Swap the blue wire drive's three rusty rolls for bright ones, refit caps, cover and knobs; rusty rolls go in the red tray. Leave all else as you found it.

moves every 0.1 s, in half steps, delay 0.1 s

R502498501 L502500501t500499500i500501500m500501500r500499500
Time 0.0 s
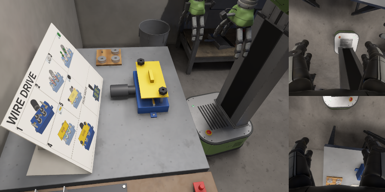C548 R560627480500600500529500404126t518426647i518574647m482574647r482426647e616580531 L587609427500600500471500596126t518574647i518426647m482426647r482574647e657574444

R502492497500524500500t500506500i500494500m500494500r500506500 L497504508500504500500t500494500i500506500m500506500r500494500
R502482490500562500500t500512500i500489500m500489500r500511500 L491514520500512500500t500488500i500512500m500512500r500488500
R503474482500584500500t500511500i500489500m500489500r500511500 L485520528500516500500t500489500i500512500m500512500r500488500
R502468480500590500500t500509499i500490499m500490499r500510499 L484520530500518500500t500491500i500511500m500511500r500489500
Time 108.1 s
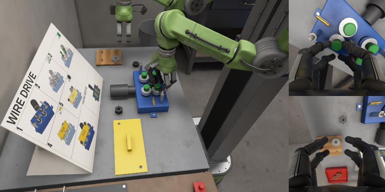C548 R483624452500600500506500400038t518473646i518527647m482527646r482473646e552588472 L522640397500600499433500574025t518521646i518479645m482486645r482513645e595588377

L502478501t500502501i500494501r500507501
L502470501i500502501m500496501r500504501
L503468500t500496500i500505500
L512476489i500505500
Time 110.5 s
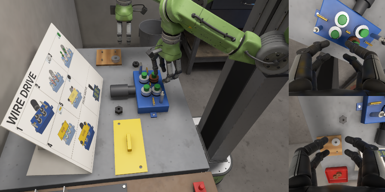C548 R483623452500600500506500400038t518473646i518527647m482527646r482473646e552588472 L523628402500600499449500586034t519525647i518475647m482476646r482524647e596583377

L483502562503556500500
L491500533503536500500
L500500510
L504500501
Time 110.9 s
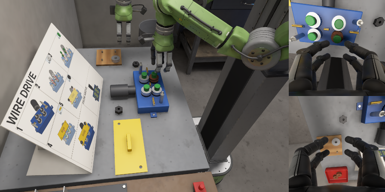C548 R483624452500600500506500400038t518473646i518527647m482527646r482473646e552588472 L520629413500600500479501598033t519524646i518475647m482476646r482524647e588582379

hold
hold
hold
L500500500
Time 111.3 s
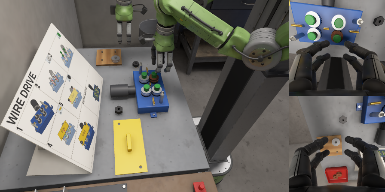C548 R483623452500600500506500400038t518473646i518527647m482527646r482473646e552588472 L521629413500600500479500598033t519524646i518475647m482476646r482524647e588582379

L501500498
hold
hold
hold
L502508501
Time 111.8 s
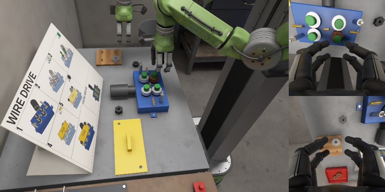C548 R483623452500600500506500400038t518473646i518527647m482527646r482473646e552588472 L520629413500600500479500598033t519524646i518475647m482476646r482524647e588582379

L503516502
L502522501
L503528500
L503530500500500503500
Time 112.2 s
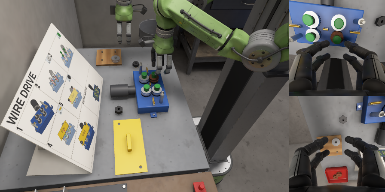C548 R483623452500600500506500400038t518473646i518527647m482527646r482473646e552588472 L521632413500600500479500598033t519524646i518475647m482476646r482524647e588584379

L503528500
L502522501
L502516501
hold
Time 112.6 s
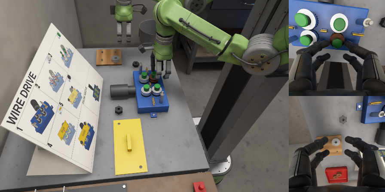C548 R483623452500600500506500400038t518473646i518527647m482527646r482473646e552588472 L521638413500600500479500598033t519524646i518475647m482476646r482524647e589586379

L503502500
hold
hold
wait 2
Rt500505500i500495500m500495500r500505500 L500498500t500495500i500505500m500505500r500495500
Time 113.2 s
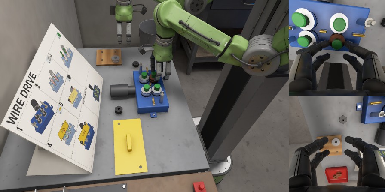C548 R483623452500600500506500400038t518473646i518527647m482527646r482473646e552588472 L521639413499600500479500598033t519524646i518475647m482476646r482524647e589587379

L500498500500498500500
Rt500505500i500495500r500505500 Lt500495500i500505500m500505500r500495500
Rt500504499i500494498m500494498r500506498 Lt500495500i500505500m500505500r500495500
Rt500512496i500482494m500482494r500518494 Lt500495500i500505500m500505500r500495500
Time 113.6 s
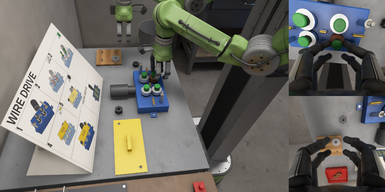C548 R483624452500600500506500400028t518478646i518522647m482522646r482478646e552588472 L520639413499600500478500598023t519519646i518480647m482481646r482519647e589587379

Rt500502499i500496499m500496499r500504499 Lt499500500i500505500m500505500r500495500
Rt500497501i500504502m500504502r500496502 Lt500501500i500500499m500505500r500495500
Lm500505500r500495500
Ri500506502 Lt500498499i500503499m500501499r500498499
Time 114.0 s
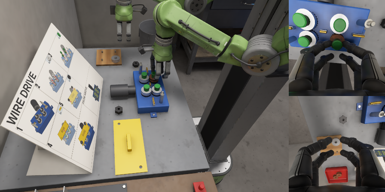C548 R483623452500600500506500400020t518481645i518517646m482517645r482483645e552588472 L520639413499600500478500598021t518519647i518482647m482486647r482513647e589587379

Rt500499501 Lt500485494i500521492m500517492r500483491
Lt500474487i500536481m500531480r500468480
Lt500467481i500545470m500538472r500462472
Li500543471m500533476r500467476
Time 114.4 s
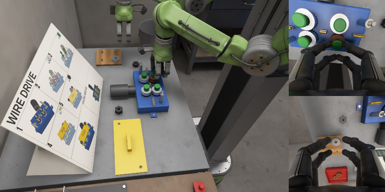C548 R483624452500600500506500400026t518479647i518521647m482521646r482479646e552588472 L520640413500600500478500598015t519516646i518485646m482495643r482505642e589587379

Lt500470483m500533476
hold
hold
L503492500
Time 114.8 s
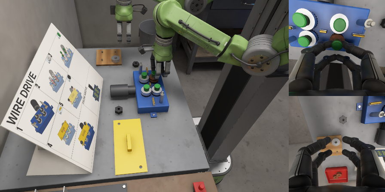C548 R483623452500600500506500400026t518479647i518521647m482521646r482479646e553588472 L520639413499600500478500598013t518515645i518485645m482495642r482504642e589587379

L503482500
L502476501
R505500496 L500472497
R521502478 L495460487
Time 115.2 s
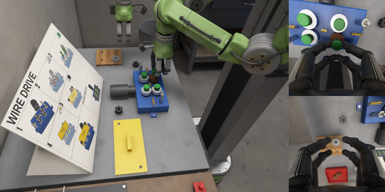C548 R483624452500600500506500400026t518479647i518521647m482521646r482479646e552588472 L520635413499600500478499598013t519515645i518485645m482495642r482504642e589586379

R539502454e525494496 L487450469e496490502
R558504431 L472462436
R573508414 L458484407
R578508406 L451496392
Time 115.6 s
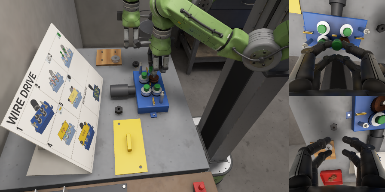C548 R492625440500600500506500400026t518479647i518521647m482521646r482479646e557588471 L515627403499600501478499598013t519515645i518485645m482495642r482504642e588583379

R579508404 L448498390
R579510404 L448500390497502500500
R576516409 L449500391
R556538434 L450498394
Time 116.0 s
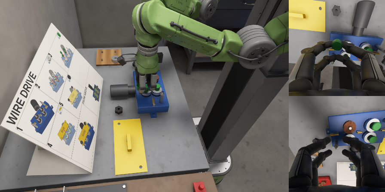C548 R509627419499600500506500400026t518479647i518521647m482521646r482479646e563591468 L504627379500600501479499598013t519515645i518485645m482495642r482504642e581581380

R534560463 L454498399
R516558484 L463500420
R505544496 L475498446e472488485
R502534501 L490498473
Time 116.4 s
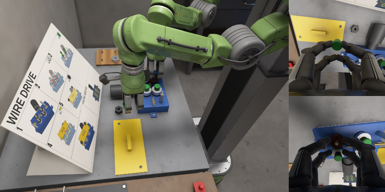C548 R515638412500600500506500400026t518479647i518521647m482521646r482479646e564599467 L495627359500600501479499598013t519515645i518485645m482495642r482504642e570579376

R503528502 L500498493
R503516502
R503508502
Rm500503501
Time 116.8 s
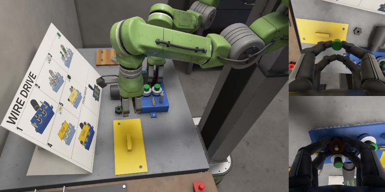C548 R516643412500600499506499400027t518478647i518521647m482518645r482479646e565602467 L494627357500600500479500598013t519515645i518485645m482495642r482504642e568578375

Rm500504502e505462503
Lt500471484i500543470
Rm500505502
R502504501i500497500m500504502r500502500
Ri500495500m500503501r500505500
Ri500498500
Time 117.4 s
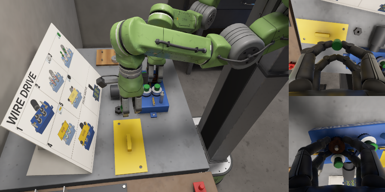C548 R515643412499600499506499400027t518478647i518521647m482518646r482480646e565602468 L494627357499600500479500598013t518515645i518485645m482495642r482504642e568578375

Ri500500499r500505500
Rt500514495i500480492m500484494r500518493
Rt500527487i500462479m500467482r500535480
Rt500536479i500451466m500455469r500545467
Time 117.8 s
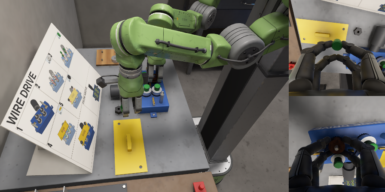C548 R516643412499600499506499400023t518480647i518519646m482517645r482484647e565602468 L494627357499600500479500598013t518515645i518485645m482495642r482504642e568578375

Rt500533481i500453468m500457471r500543469
Rr500544469
Rt497529483m500459472
R502498501i500454468
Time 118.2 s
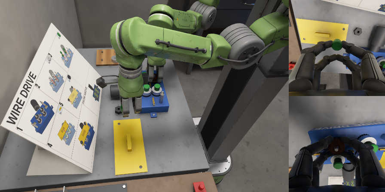C548 R516643412499600500506500400015t521485644i518517645m482513644r482485646e565602468 L494627357499600500479500598013t518515645i518485645m482495642r482504642e568578375

R502484501
R502468501
R500454500
R499450504i501455469m501459471r501542469
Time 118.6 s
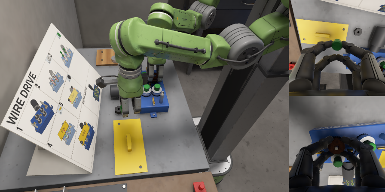C548 R516641412500600500506500400015t521485645i518516645m482513644r482486645e565601467 L494627357500600500479500598013t518515645i518485645m482495642r482504642e568578375

R488444516502500501500
R470442533500500503500
R444460556500500507500
R424484576499500512500
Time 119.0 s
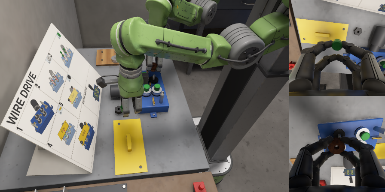C548 R512629415499600499506500400016t521485644i518517645m482513644r482487645e563595467 L494627357499600500479500598013t518515645i518485645m482495642r482504642e568578375

R417496586501500513500
R416498588501500513500
R416498588501500513500 L502498501
R416498585500500514500i501455469m501459471r501542470
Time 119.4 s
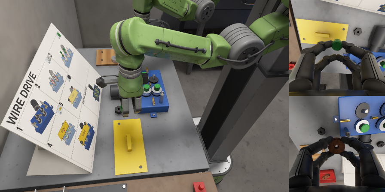C548 R495627433491600499506499400016t521485644i518517645m482513644r482487645e561596470 L494627357499600500479500598013t518515645i518485645m482495642r482504642e568578375

R410502579501500516500i501455469m501459471r501542470
R405504573501500516500i502455469m502459471r502542470
R399506561501500513500i502455469m502459471r502542470
R391512548501500513500i502455469m502459471r502542470
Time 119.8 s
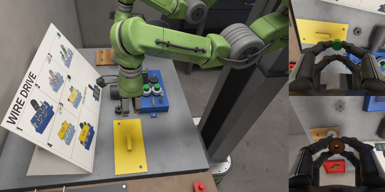C548 R475628450481598498506500400016t521485644i518517645m482513644r482487645e554597471 L494627357499600500479500598013t518515645i518485645m482495642r482504642e568578375

R386516530500500514500i502455469m502459471r502542470
R385518514498500516500i502455469m502459471r502542470
R384520499500500517500i502455469m502459471r502542470
R385522490500500517500i502455469m502459471r502542470
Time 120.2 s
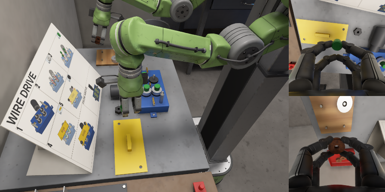C548 R450632457474596498507500400016t521485644i518517645m482513644r482487645e539595471 L494627357499600500479500598013t518515645i518485645m482495642r482504642e568578375

R387522484498500516500t496528484i502455469m502459471r502542470
R389522483498500516500i502455469m502459471r502542470
R407518486498498516500i502455469m502459471r502542470
R429512489498500516500i502455469m502459471r502542470
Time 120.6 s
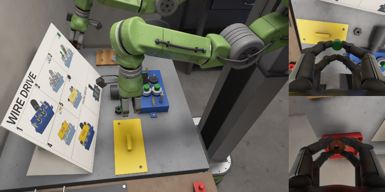C548 R424638455465594498507501400016t521485645i518517645m482513644r482487645e522588469 L494627357499600500479500598013t518515645i518485645m482495642r482504642e568578375

R463504494i502455469m503459471r502542470
R491498496i503455469m503459471r503542470
R502496497i503455469m503459471r503542470
Ri503455469m503459471r503542470 Lt500472485i500544469
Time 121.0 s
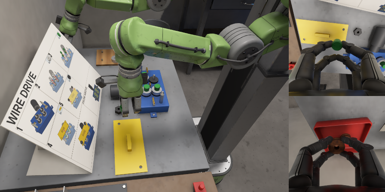C548 R414640454459591498507501400016t520485645i518517645m482513644r482487645e516584468 L494627357500600500479500598013t518515645i518485645m482495642r482504642e568578375

Ri503455469m503459471r503542470
Ri503455469m503459471r503542470
R498502499499498502500i503455469m503459471r503542470
R494508498i503455469m503459471r503542470
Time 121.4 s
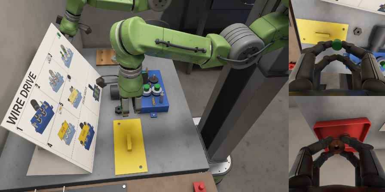C548 R414640453458591498507501400016t520485645i518517645m482513644r482487645e517584468 L494627357499600500479500598013t518515645i518486645m482495642r482504642e568578375

R493518500499498502500i503455469m503459471r503542470
R497528500i503455469m503459471r503542470
R500534500i503455468m503459470r503542469
R503534500i503455468m503459470r503542469
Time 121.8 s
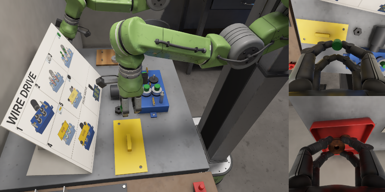C548 R412644453458591497508500400016t520485645i518517645m482513644r482487645e515583468 L494627357500600500479500598013t518515645i518486645m482495642r482504642e568578375

R503528500i503455468m503459470r503542469
R504522501i504455468m504459470r504542469
R504512501i504455468m504459470r504542469
R504506501i504455468m504459470r504542469
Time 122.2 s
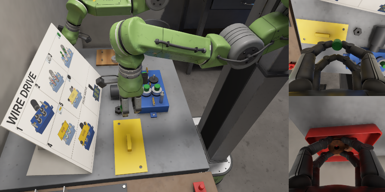C548 R412651453458591496508500400016t520485645i518517645m482513644r482487645e515583468 L494627357500600500479500598013t518515645i518486645m482495642r482504642e568578375

Rt496528484i504455468m504459470r504542469
Ri504455468m504459470r504542469
Ri504455468m504459470r504542469
Rt498515494i503474488m503476488r503524488
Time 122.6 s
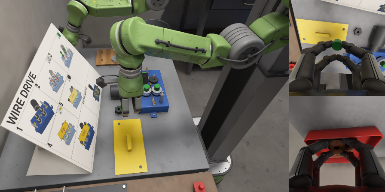C548 R412652453458590496508500400016t520485645i518517645m482513644r482487645e515583468 L494627357499600500479500598013t518515645i518486645m482495642r482504642e568578375

R502498501500498500500t501500500i500499500m500499500r500501500
Rt500499500i500501500m500501500r500499500
Rt499499500i500501500m500501500
Rt499498499i500501499m500501499r500500499
